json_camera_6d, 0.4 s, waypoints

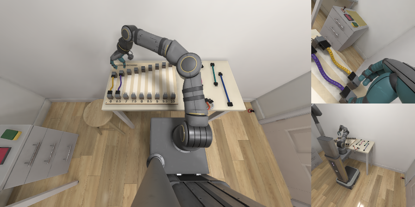R -220 -227 641, 1 41 91, -100 5 -2, 36, tips 13 15 104, 18 64 106, 4 63 105. Base. Head 0 66. Camera 1415, 0 -41 -91
{"arm": {"position": [-0.220, -0.227, 0.641], "rotation": [0.056, 0.911, -0.409, -0.998, 0.054, -0.016], "gripper": 0.036, "thumb": [0.013, 0.015, 0.104], "index": [0.018, 0.064, 0.106], "middle": [0.004, 0.063, 0.105]}, "base": [0.000, 0.000, 0.000], "head": [-0.001, 1.149]}

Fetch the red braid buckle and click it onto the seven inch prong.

{"arm": {"position": [-0.133, -0.239, 0.674], "rotation": [-0.308, 0.888, -0.341, -0.921, -0.188, 0.342], "gripper": 0.036, "thumb": [0.014, 0.015, 0.104], "index": [0.018, 0.064, 0.106], "middle": [0.004, 0.063, 0.105]}, "base": [0.000, 0.000, 0.000], "head": [-0.001, 1.148]}
